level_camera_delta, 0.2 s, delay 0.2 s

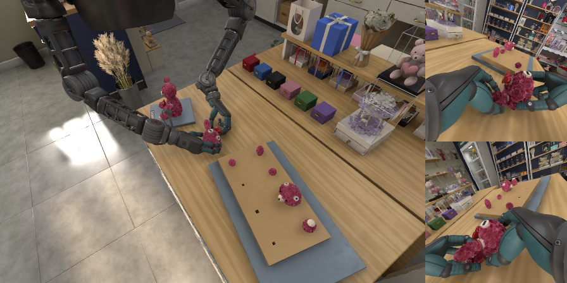R -72 689 565, 63 58 51, 64 -2 -77, 75, tips 12 7 124, 24 96 125, 5 99 124, -10 43 55. L -52 707 623, -34 64 -69, -90 0 45, 26, tips 14 -26 127, 23 -69 125, 2 -65 122, -10 -40 66. Base. Camera 729, -7 78 63, 100 9 0

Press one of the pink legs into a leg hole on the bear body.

R498507501501498500485t507552485i498467498m500467495r500500500 L499500497498501500486t501500500i500501500m500501500r500500500 B500500500
